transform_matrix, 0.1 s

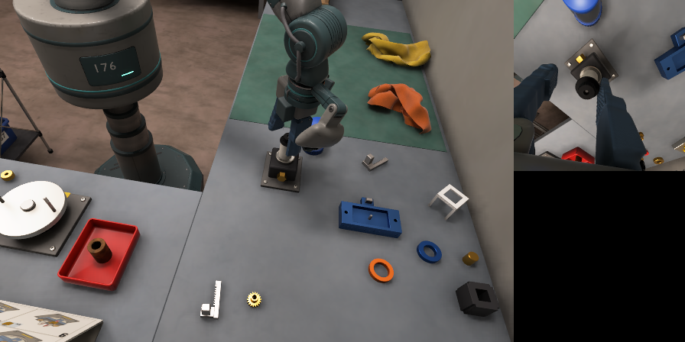R 671 253 901, 0 0 -100, 100 -6 0, 64. Camera 1029 -79 1390, -53 36 -77, 50 86 6
matrix: 0.061 0.998 0.003 0.671 0.998 -0.061 0.000 0.253 0.000 0.003 -1.000 0.901; gripper: 0.064

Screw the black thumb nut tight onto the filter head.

matrix: 0.062 0.998 0.001 0.673 0.998 -0.062 0.001 0.253 0.001 0.001 -1.000 0.912
